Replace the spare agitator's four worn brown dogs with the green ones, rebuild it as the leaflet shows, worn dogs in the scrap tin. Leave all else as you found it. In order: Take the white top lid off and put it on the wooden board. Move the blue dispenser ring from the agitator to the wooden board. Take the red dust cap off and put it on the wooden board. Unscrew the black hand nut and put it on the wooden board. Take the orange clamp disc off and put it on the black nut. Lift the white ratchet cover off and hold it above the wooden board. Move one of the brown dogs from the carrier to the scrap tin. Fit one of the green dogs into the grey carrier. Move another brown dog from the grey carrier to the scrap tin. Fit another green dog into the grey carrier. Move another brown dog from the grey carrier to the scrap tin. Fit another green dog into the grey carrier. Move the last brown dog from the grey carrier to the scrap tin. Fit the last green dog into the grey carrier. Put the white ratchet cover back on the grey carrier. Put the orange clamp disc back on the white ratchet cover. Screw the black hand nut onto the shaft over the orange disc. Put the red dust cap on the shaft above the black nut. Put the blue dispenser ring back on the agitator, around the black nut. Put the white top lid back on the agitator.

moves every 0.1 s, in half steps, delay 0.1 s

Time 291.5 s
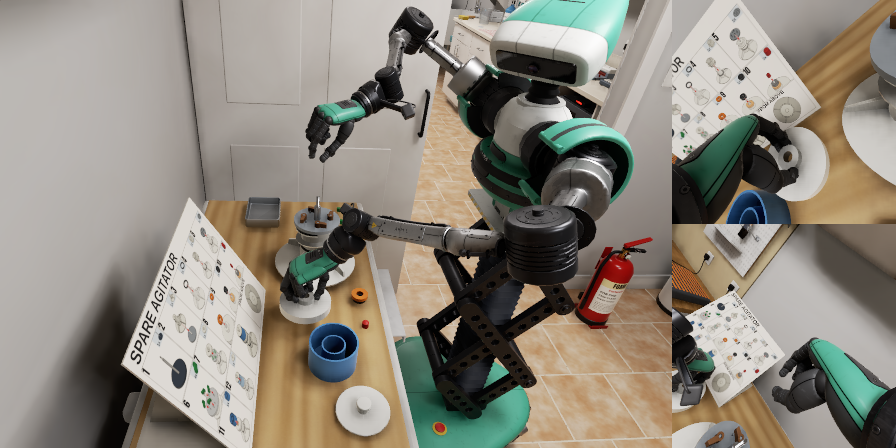C533 R496606469466592480419460457007t515531624i515563625m506544575r490540566l479539559e552556572 L494670429500600499600500509030t516477625i524432626m507432625r490457556l478458551e580592378

R517544535486560451500e498492482
R518538533487556458500e498492482 Lt500482496m499506498
R521536530492550465500e499494483
R519528526496542472500e500494486
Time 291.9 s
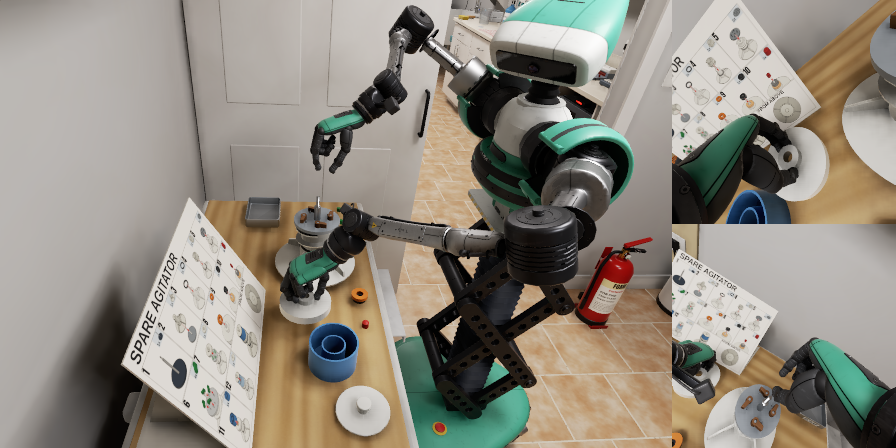C533 R501615476487597479401486495007t515531624i515563625m506544575r490540566l479539559e551555568 L494670429500600499600500509030t515477625i523432626m506432625r490457556l478458551e580592378

R518522522496534477500e500496489
R515514516499526483500
R513510512500520489500
R507506507501512493500
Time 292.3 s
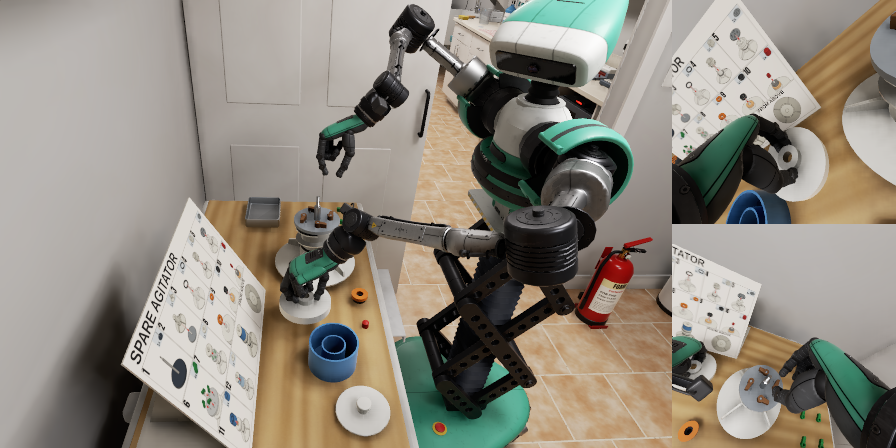C533 R504619479495598480401498515007t515531624i515563625m506544575r490540566l479539559e551554567 L494670429500600499600500509030t515477625i523432626m506432625r490457556l478458551e580592378

R503502503
hold
hold
R501520501
R501542501
